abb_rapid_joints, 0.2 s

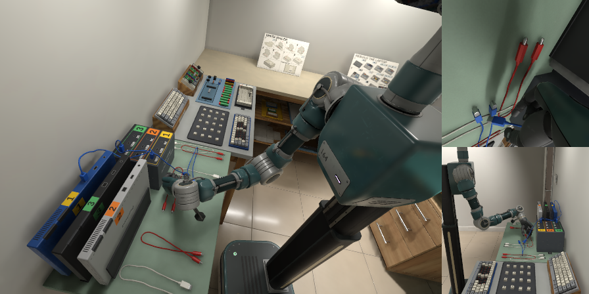R joints 14 1 -28 87 -44 -100 -24, 469 -182 51, -24 -91 -33, 79 1 -61, 10, tips 15 29 125, 15 65 126, 6 44 74, -10 40 66, -21 39 60. Torso joints 793. Base. Camera 440 328 716, -14 -72 -68, -99 4 16
MoveAbsJ [13.6,1.2,-28.5,86.6,-44.0,-100.5,-23.5], vmax, fine, tool0;
g_MoveTo 10.0;
Set_thumb [14.8,29.2,124.6];
Set_index [15.1,64.9,125.7];
Set_middle [6.5,43.6,73.9];
Set_ring [-10.0,40.2,65.8];
Set_little [-21.2,39.2,59.5];
Set_torso [792.8];
Set_base [0.0,0.0,0.0];

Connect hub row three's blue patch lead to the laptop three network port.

MoveAbsJ [14.6,0.4,-27.6,84.5,-43.5,-100.9,-23.1], vmax, fine, tool0;
g_MoveTo 9.5;
Set_thumb [15.5,29.6,123.9];
Set_index [15.4,64.2,125.4];
Set_middle [6.4,43.7,73.7];
Set_ring [-10.1,40.3,66.0];
Set_little [-20.8,39.2,59.5];
Set_base [-0.1,-0.2,0.0];
